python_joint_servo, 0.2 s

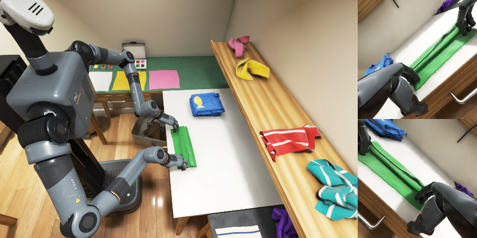R joints 16 54 -58 114 7 -56 68, 495 -169 819, 0 0 -100, 100 9 0, 58, tips 17 9 123, 27 84 125, 6 84 124, -16 84 121. L joints 41 51 -87 112 4 -62 93, 486 76 818, 2 0 -100, -99 11 -2, 58, tips 17 -9 124, 27 -83 125, 6 -84 124, -16 -84 121. Torso joints 722. Base. Camera 413 -574 1721, 13 63 -77, 99 -14 5
right.servo_j([0.276, 0.951, -1.008, 1.985, 0.117, -0.977, 1.186])
right.gripper.move(0.058)
right.move_thumb(0.017, 0.009, 0.123)
right.move_index(0.027, 0.084, 0.125)
right.move_middle(0.006, 0.084, 0.124)
right.move_ring(-0.016, 0.084, 0.121)
left.servo_j([0.723, 0.885, -1.518, 1.957, 0.069, -1.077, 1.617])
left.gripper.move(0.058)
left.move_thumb(0.017, -0.009, 0.124)
left.move_index(0.027, -0.083, 0.125)
left.move_middle(0.006, -0.084, 0.124)
left.move_ring(-0.016, -0.084, 0.121)
torso.move(0.722)
base.move(0.000, 0.000, 0.000)

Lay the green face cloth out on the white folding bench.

right.servo_j([0.210, 0.955, -1.000, 2.000, -0.004, -0.938, 1.237])
right.move_thumb(0.017, 0.010, 0.123)
left.servo_j([0.682, 0.882, -1.528, 1.955, -0.052, -1.086, 1.665])
left.gripper.move(0.057)
left.move_middle(0.006, -0.084, 0.125)
